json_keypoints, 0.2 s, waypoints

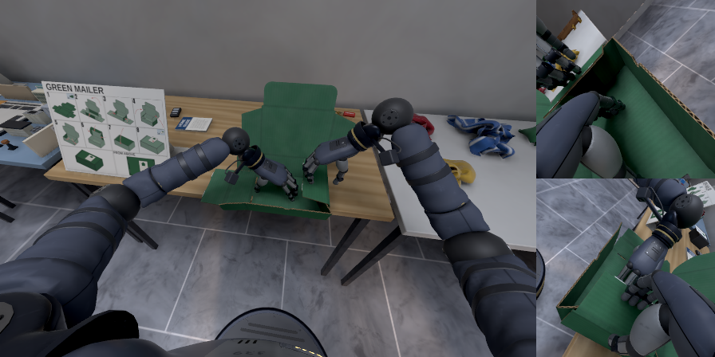R 501 -95 889, 0 -4 -100, 1 100 -4, 52, tips 15 13 124, 21 80 126, 4 80 125, -13 81 122, -28 82 110. L 503 42 794, 6 -3 -100, 10 99 -3, 96, tips 13 12 122, 21 -106 124, 4 -106 125, -12 -107 121, -28 -104 102. Base. Head 8 49. Camera 123 10 1302, 66 9 -75, 14 -99 0
{"right": {"points": [501.2, -90.3, 1008.9, 500.8, -131.2, 890.5, 501.5, -59.2, 887.5], "thumb": [14.6, 13.2, 124.3], "index": [20.6, 80.0, 125.8], "middle": [3.9, 80.4, 125.3], "ring": [-12.6, 80.6, 122.0], "little": [-27.7, 82.3, 109.5]}, "left": {"points": [495.8, 45.9, 914.1, 509.2, 99.5, 792.8, 497.8, -15.9, 796.1], "thumb": [12.9, 12.5, 121.7], "index": [21.2, -105.8, 124.1], "middle": [4.0, -106.5, 124.9], "ring": [-12.1, -106.6, 121.4], "little": [-27.7, -104.2, 102.0]}, "base": [0.0, 0.0, 0.000], "head": [0.141, 0.851]}

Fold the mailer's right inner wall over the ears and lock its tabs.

{"right": {"points": [504.5, -91.1, 1002.1, 500.7, -129.0, 882.7, 509.9, -56.9, 881.6], "thumb": [15.2, 13.9, 124.1], "index": [21.0, 82.6, 125.2], "middle": [4.1, 80.1, 125.3], "ring": [-12.6, 80.4, 122.0]}, "left": {"points": [497.2, 48.6, 898.3, 507.8, 98.9, 777.2, 498.3, -8.7, 779.9], "thumb": [20.5, 8.7, 122.8], "index": [21.3, -105.6, 124.2], "middle": [4.1, -96.6, 126.6]}, "base": [0.0, 0.0, 0.001], "head": [0.138, 0.851]}
